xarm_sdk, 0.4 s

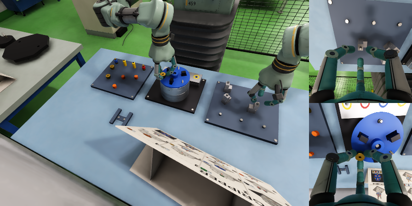R 480 -45 123, 0 -1 -100, 54 84 0, 21, tips 0 -20 146, 15 9 146, -17 9 146. L 451 334 83, 0 0 -100, 54 -84 0, 31, tips 0 24 146, 21 -12 146, -20 -12 146. Base. Camera 937 171 590, -52 -32 -79, -41 91 -10
right.set_servo_cartesian([480.3, -45.4, 123.5, -179.7, 0.1, 147.1])
right.set_gripper_position(128)
right.move_thumb(0.0, -19.7, 146.1)
right.move_index(15.1, 8.8, 146.0)
right.move_middle(-16.6, 9.0, 145.9)
left.set_servo_cartesian([451.4, 333.7, 83.2, 179.8, 0.1, 32.7])
left.set_gripper_position(188)
left.move_thumb(0.0, 23.8, 146.2)
left.move_index(20.7, -11.9, 146.1)
left.move_middle(-20.3, -11.9, 146.2)
base.move(0.0, 0.0, 0.0)

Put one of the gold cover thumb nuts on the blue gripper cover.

right.set_servo_cartesian([480.4, -45.5, 129.4, -179.6, 0.1, 156.2])
right.set_gripper_position(157)
right.move_thumb(0.0, -22.7, 146.1)
right.move_index(16.3, 9.2, 145.7)
right.move_middle(-17.9, 9.3, 145.6)
left.set_servo_cartesian([451.4, 333.6, 83.3, 179.7, 0.1, 32.7])
left.set_gripper_position(189)
left.move_thumb(0.0, 23.9, 146.1)
left.move_index(20.0, -11.5, 146.1)
left.move_middle(-20.3, -12.0, 146.1)
base.move(-0.1, 0.0, 0.0)
